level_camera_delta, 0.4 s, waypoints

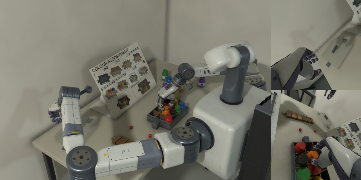R 143 976 1315, 0 100 -1, -97 0 -23, 22, tips 14 27 124, 24 64 125, 6 65 125, -10 42 56, -22 42 51. L -326 861 1070, 0 100 0, 68 0 -73, 30, tips 15 -24 124, 21 -69 126, 4 -69 125, -12 -70 122, -28 -72 109. Base. Camera 1833, -1 55 84, 100 2 0

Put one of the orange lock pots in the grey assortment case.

R499508500500500500486t501513497i499493498m500494498r500500500l500500500 L499501500t500500500i500500500m500501500r500500500l500500500 B500501500
